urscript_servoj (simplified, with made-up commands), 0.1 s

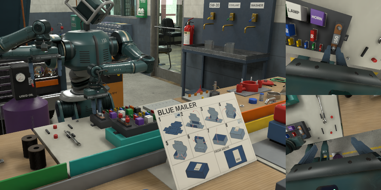R joints 110 77 -81 120 -71 112 -132, 336 -338 1125, 1 0 -100, -2 -100 0, 110. L joints 78 -3 -90 92 77 -91 95, 345 -107 909, 1 0 -100, 0 -100 0, 18. Torso joints 407. Base. Camera 1672 -718 1431, -79 53 -29, 56 83 0
right: servoj([1.9119, 1.3437, -1.4074, 2.0917, -1.2456, 1.9522, -2.3068])
right: rq_move(0)
left: servoj([1.3530, -0.0511, -1.5694, 1.6120, 1.3489, -1.5936, 1.6557])
left: rq_move(214)
set_torso([0.407])
set_base([0.000, 0.000, 0.0000])

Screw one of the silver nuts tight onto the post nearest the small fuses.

right: servoj([1.9117, 1.3441, -1.4078, 2.0924, -1.2462, 1.9514, -2.3069])
left: servoj([1.3239, -0.0597, -1.5427, 1.5977, 1.3242, -1.6226, 2.1195])
